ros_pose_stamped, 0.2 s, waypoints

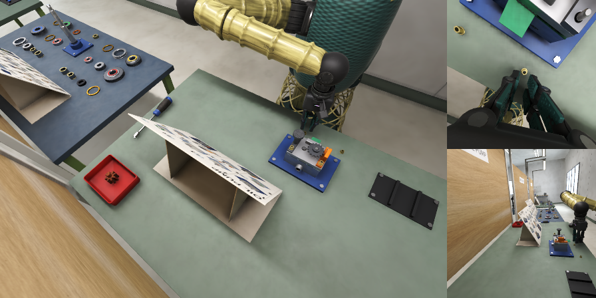R 570 5 43, 0 0 -100, 8 -100 0, 18. Base. Camera 1121 -19 674, -44 -29 -85, -43 90 -8
pose: {position: {x: 0.5704, y: 0.0051, z: 0.0434}, orientation: {x: 0.999, y: 0.040, z: 0.001, w: 0.001}}
gripper: {position: 0.0183}
base: {forward: 0.0000, left: 0.0000, turn_left: 0.000}

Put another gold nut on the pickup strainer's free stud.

pose: {position: {x: 0.5716, y: 0.0047, z: 0.0252}, orientation: {x: 0.999, y: 0.040, z: 0.001, w: 0.001}}
base: {forward: -0.0002, left: 0.0000, turn_left: 0.000}
